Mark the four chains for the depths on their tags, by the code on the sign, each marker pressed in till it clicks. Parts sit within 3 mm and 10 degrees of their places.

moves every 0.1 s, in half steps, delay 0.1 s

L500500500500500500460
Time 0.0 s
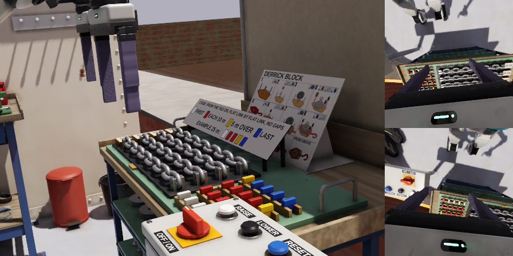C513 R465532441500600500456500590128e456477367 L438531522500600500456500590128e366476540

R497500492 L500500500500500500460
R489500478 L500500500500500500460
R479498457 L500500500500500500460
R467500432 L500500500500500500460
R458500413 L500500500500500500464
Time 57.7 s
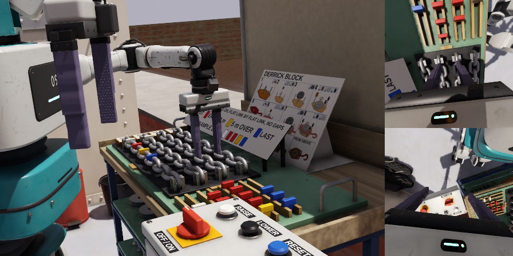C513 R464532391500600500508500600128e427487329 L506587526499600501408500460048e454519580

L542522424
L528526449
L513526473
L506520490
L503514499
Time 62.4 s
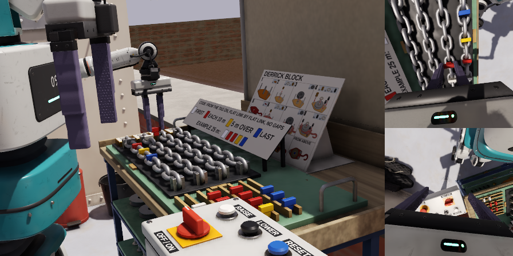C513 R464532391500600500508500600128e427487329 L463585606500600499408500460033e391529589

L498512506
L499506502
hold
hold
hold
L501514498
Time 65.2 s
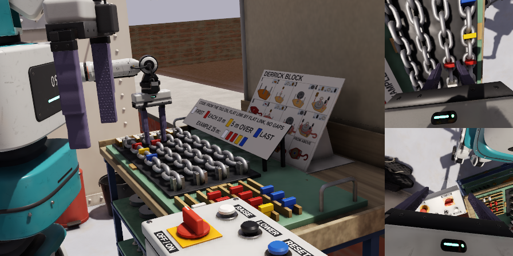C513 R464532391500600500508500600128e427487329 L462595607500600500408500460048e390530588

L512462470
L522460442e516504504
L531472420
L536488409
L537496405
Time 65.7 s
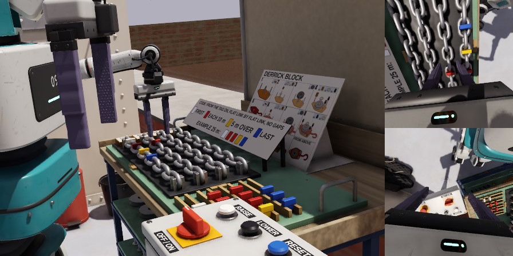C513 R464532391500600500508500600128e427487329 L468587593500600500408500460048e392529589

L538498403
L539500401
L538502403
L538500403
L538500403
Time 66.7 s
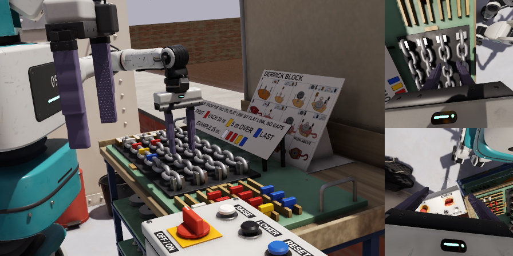C513 R464532391500600500508500600128e427487329 L488587539500600500408500460048e430522590

L537498405
L536500402
L538500403
L538504403
L537508405e579486435
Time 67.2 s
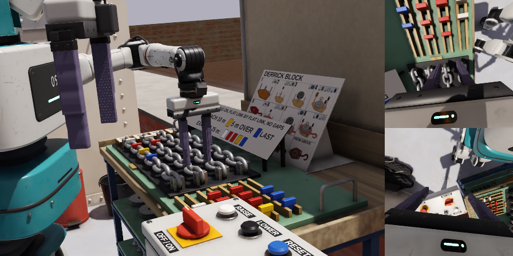C513 R464532391500600500508500600128e427487329 L498587512500600501408500460048e457517578

L533514414
L531520426
L520526452
L511524474
L504520491
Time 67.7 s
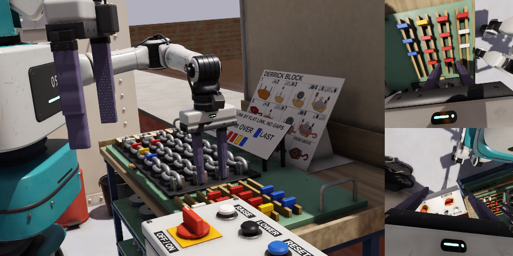C513 R464532391500600500508500600128e427487329 L506592493499600500408500460048e475517561

L501514498
hold
L500502500
hold
hold
L500518500
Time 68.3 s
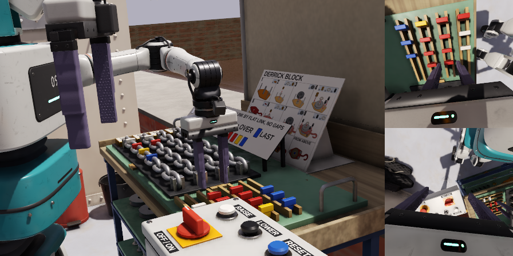C513 R464532391500600500508500600128e427487329 L506594492500600500408500460048e475518560

L500534500
L502534501
L502526501
L500514500
L500504500
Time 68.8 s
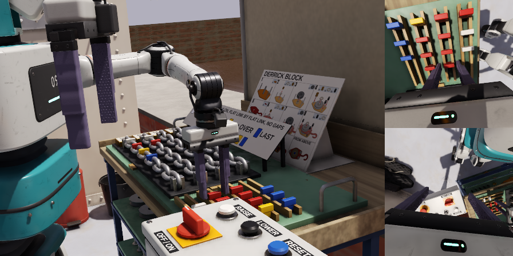C513 R464532391500600500508500600128e427487329 L506601492500600500408500460048e476521560

hold
L500500500500500500460
L500500500500500500460
L500500500500500500460
hold
L500500500500500500467
hold
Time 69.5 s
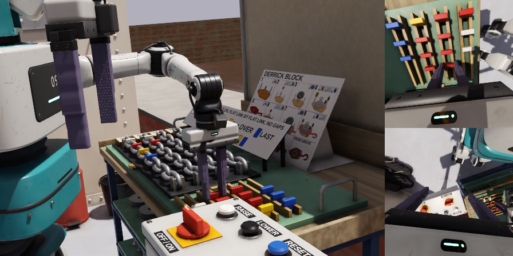C513 R464532391500600500508500600128e427487329 L506602492500600500408500460033e476522560

L500498500
L500486500
L499468502
L498444506
L495426513
L485430541
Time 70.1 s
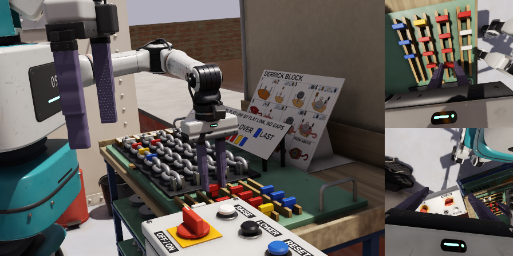C513 R464532391500600500508500600128e427487329 L506595493500600500408500460033e475519561

L474446569
L466470588e432490565
L464488593
L465498596
L464500598
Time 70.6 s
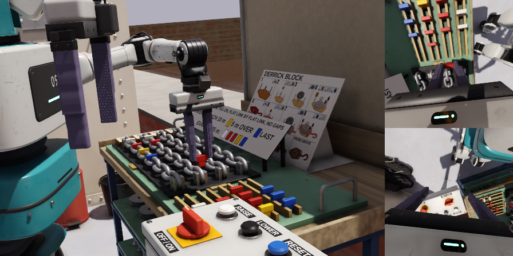C513 R464532391500600500508500600128e427487329 L499582512500600499408500460033e459515576

L464500598
L462500597
L462500597
L464500598
L464500598
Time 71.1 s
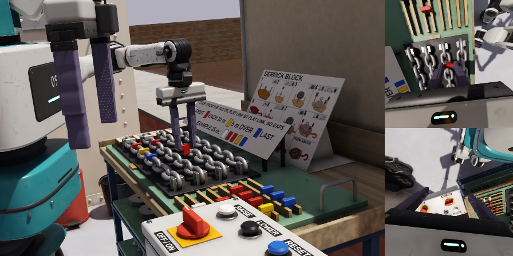C513 R464532391500600500508500600128e427487329 L489582539500600499408500460033e433521589

L465500596
L462502597
L462502597e425520497
L464500598e435524495
L465502594
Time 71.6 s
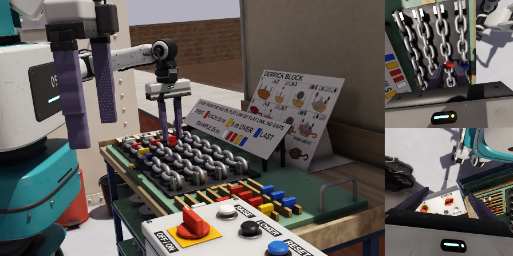C513 R464532391500600500508500600128e427487329 L479582566500600499408500460033e409526592

L466508588
L470514577
L480516553
L489516532
L495514517
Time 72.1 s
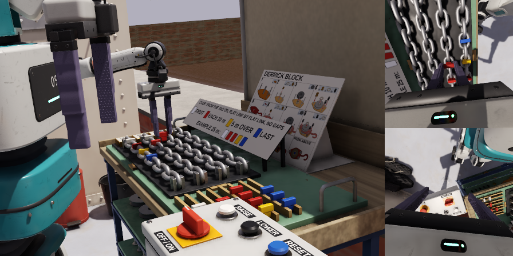C513 R464532391500600500508500600128e427487329 L471585588500600499408500460033e396529590

L500510506
L500506500
hold
L500500500
hold
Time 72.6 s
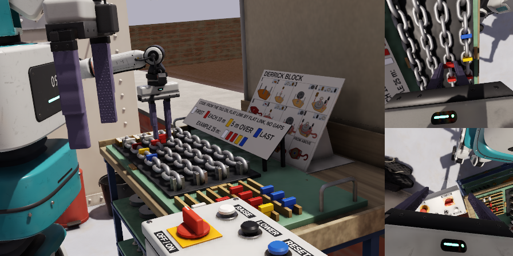C513 R464532391500600500508500600128e427487329 L470587590500600500408500460033e395529590

L500502500
L500512500e498506499
L500526500e496510498
L500532500e496504498
L501534498
L501536498
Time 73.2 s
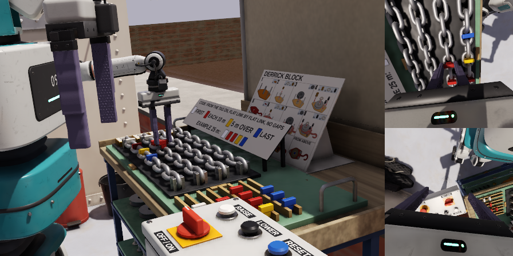C513 R464532391500600500508500600128e427487329 L470593590500600500408500460033e395530590

L500534500
L499528502
L499532502
L499518502
L499500502
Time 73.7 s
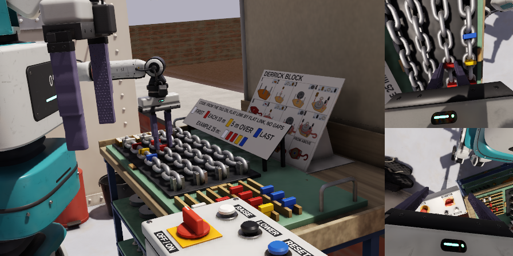C513 R463533390500600500508500600128e427487329 L470596590500600500408500460033e395529590

L499496502
hold
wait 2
L500500500
hold
hold
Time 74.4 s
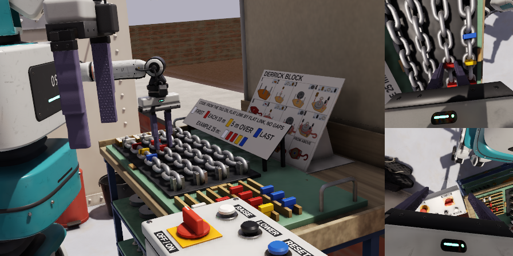C513 R464532391500600500508500600128e427487329 L470596590500600500408500460033e395529590

hold
L500500500500500500515
hold
hold
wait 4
L500486500
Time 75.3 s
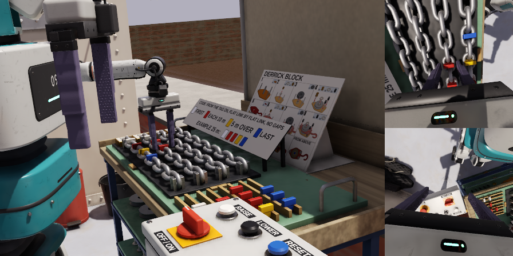C513 R464532391500600500508500600128e427487329 L470596590500600500408500460048e395529590

L503470497
L515462474
L531460446
L542472424
L549488412
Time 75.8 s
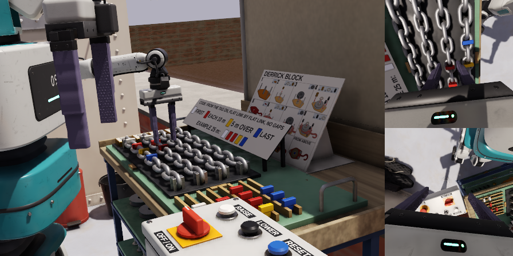C513 R464532391500600500508500600128e427487329 L473589584500600500408500460048e399528591

L551496409
L554498407
L554500407
L552500407
L552500407
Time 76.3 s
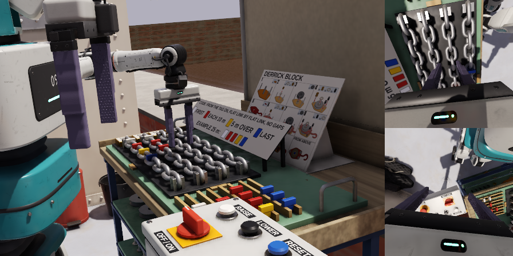C513 R464532391500600500508500600128e427487329 L487587559500600500408500460048e420523592

L554500407e594482476
L552500407e595476468
L552500407e594478461
L553500409e590486455
L554500407
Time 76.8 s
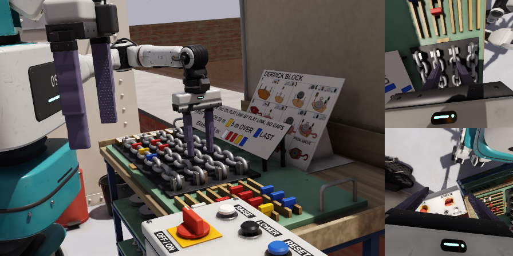C513 R464532391500600500508500600128e427487329 L501587532500600501408500460048e447518584

L552502407
L551504409
L549510414
L543518423
L531524446
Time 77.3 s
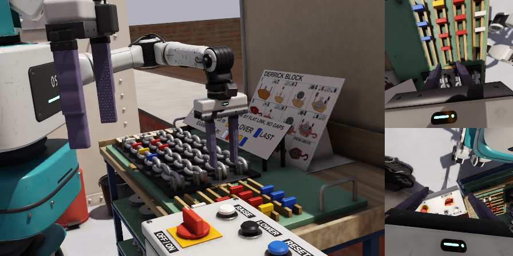C513 R464532391500600500508500600128e427487329 L515588507499600500408499460048e470516566

L519526471
L509520489
L502514496
L501508498
hold
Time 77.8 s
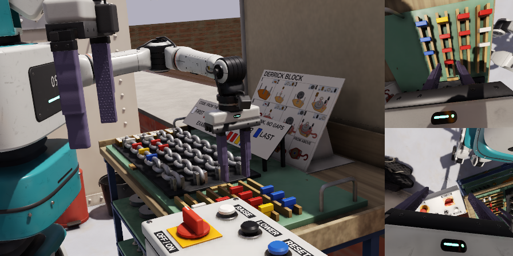C513 R464532391500600500508500600128e427487329 L520594499500600500408500460048e476519559

hold
L500518500
L500534500
L500536500
L500526500
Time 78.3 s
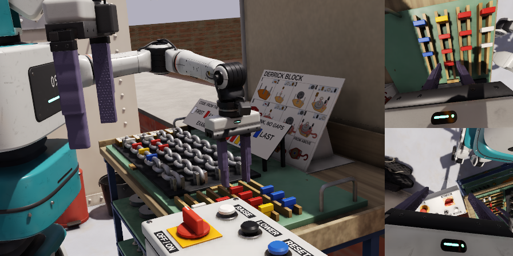C513 R464532391500600500508500600128e427487329 L520598498500600500408500460048e477521559

L500514500
hold
L500500500
L500500500500500500460
L500500500500500500460e501490498
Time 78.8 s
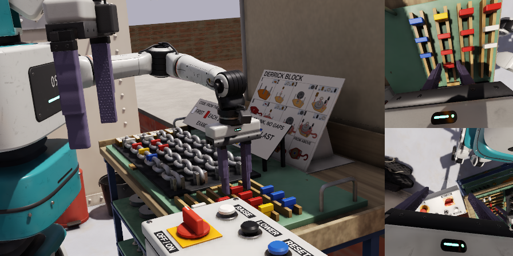C513 R464532391500600500508500600128e427487329 L520602498500600500408500460048e477522559

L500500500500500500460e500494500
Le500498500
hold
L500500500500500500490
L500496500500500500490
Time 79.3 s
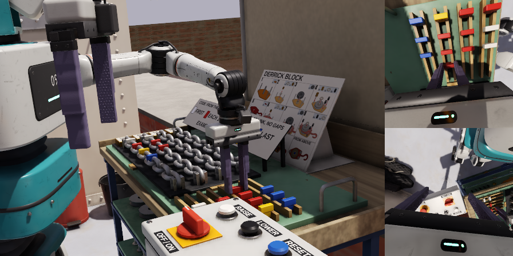C513 R464532391500600500508500600128e427487329 L520602498500600500408500460033e477521559

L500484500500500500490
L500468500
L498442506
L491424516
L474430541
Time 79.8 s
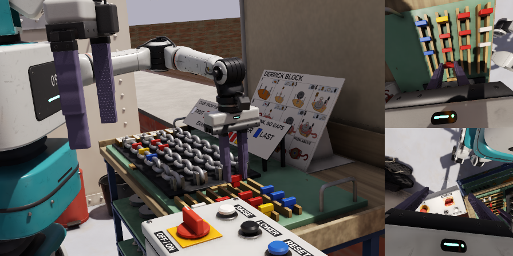C513 R464532391500600500508500600128e427487329 L520592499500600500408500460033e476518560

L458450569
L450474585
L445490590
L445498592
L446500593
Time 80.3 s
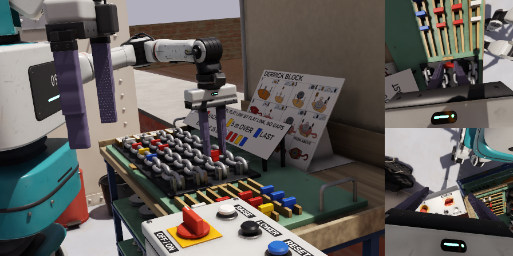C513 R464532391500600500508500600128e427487329 L508582520501600499408500460033e461516575

L446502593
L446502593
L445500592
L445500590
L446500593
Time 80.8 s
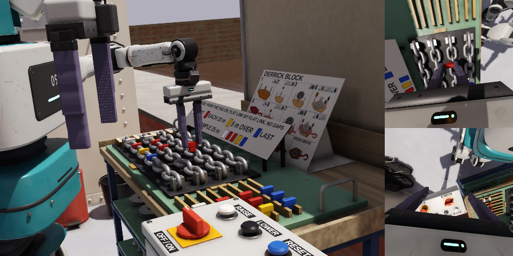C513 R464532391500600500508500600128e427487329 L493582546501600499408500460033e434520589

L447502591
L450508585e417524502
L456512575e429524499
L469514554
L480516533
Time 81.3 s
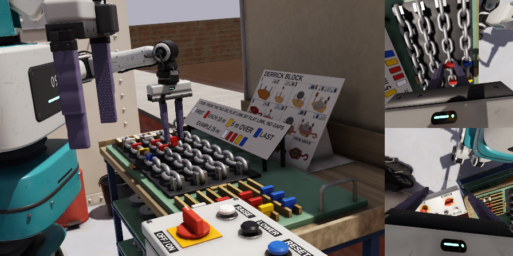C513 R464532391500600500508500600128e427487329 L480584569500600499408500460033e410526592

L490514518
L497510507
L499506502
hold
hold
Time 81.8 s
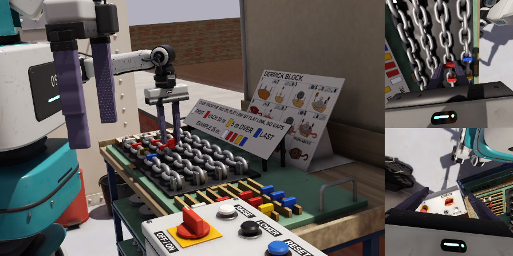C513 R464532391500600500508500600128e427487329 L478587572500600500408500460033e405527592

L501514498
L501528498
L501534498
L500534500
L500534500
